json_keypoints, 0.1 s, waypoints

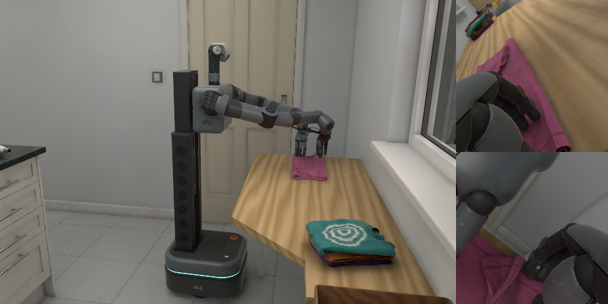R 641 125 27, 1 -5 -100, -3 100 -5, 41, tips 17 18 124, 26 75 125, 6 75 125, -15 75 121. L 519 127 25, 0 -10 -100, -1 100 -10, 39, tips 16 -19 124, 26 -75 125, 6 -74 125, -15 -75 121. Base. Camera 552 -2085 614, -19 95 -26, 98 20 0
{"right": {"points": [640.1, 131.4, 146.5, 642.3, 94.8, 28.3, 640.3, 155.2, 25.1], "thumb": [16.9, 18.3, 123.7], "index": [26.1, 75.3, 124.6], "middle": [5.6, 75.5, 124.6], "ring": [-15.1, 75.3, 120.8]}, "left": {"points": [518.7, 138.2, 144.5, 518.2, 155.9, 22.2, 519.0, 97.2, 28.0], "thumb": [16.4, -19.1, 123.8], "index": [26.1, -74.7, 125.0], "middle": [5.6, -74.5, 125.0], "ring": [-15.1, -74.7, 121.4]}, "base": [0.0, 0.0, 0.000]}

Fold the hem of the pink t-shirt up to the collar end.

{"right": {"points": [640.9, 131.7, 145.3, 642.4, 95.1, 27.1, 640.6, 155.2, 23.8], "thumb": [16.8, 18.2, 123.7], "index": [26.3, 75.6, 124.6], "middle": [5.6, 76.3, 124.7], "ring": [-15.3, 76.5, 120.7]}, "left": {"points": [518.8, 139.4, 143.2, 518.0, 155.7, 20.8, 519.5, 97.6, 27.0], "thumb": [16.5, -18.9, 123.8], "index": [25.9, -74.5, 125.0], "middle": [5.6, -73.9, 125.0], "ring": [-14.9, -74.1, 121.4]}, "base": [0.0, 0.0, -0.001]}
